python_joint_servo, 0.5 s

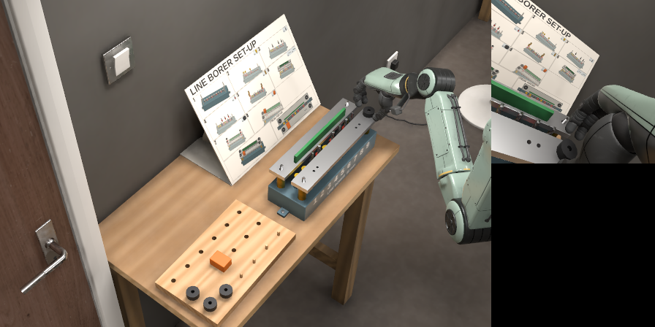R joints 53 -1 118 23 -72 -27, 456 -336 152, 20 -9 -97, 89 -40 22, 40, tips 19 26 149, 31 85 150, 9 86 150, -13 49 80. Torso joints 721. Base. Camera 71 1035 1426, 33 -59 -73, -87 -49 0
arm.servo_j([0.925, -0.016, 2.056, 0.393, -1.256, -0.465])
arm.gripper.move(0.040)
arm.move_thumb(0.019, 0.026, 0.149)
arm.move_index(0.031, 0.085, 0.150)
arm.move_middle(0.009, 0.086, 0.150)
arm.move_ring(-0.013, 0.049, 0.080)
torso.move(0.721)
base.move(0.000, 0.000, 0.000)

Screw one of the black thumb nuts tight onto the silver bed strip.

arm.servo_j([0.870, 0.106, 1.987, 0.261, -1.490, -0.384])
arm.gripper.move(0.025)
arm.move_thumb(0.019, 0.035, 0.149)
arm.move_index(0.031, 0.079, 0.150)
arm.move_middle(0.008, 0.077, 0.150)
arm.move_ring(-0.013, 0.048, 0.079)
base.move(0.000, 0.000, -0.001)
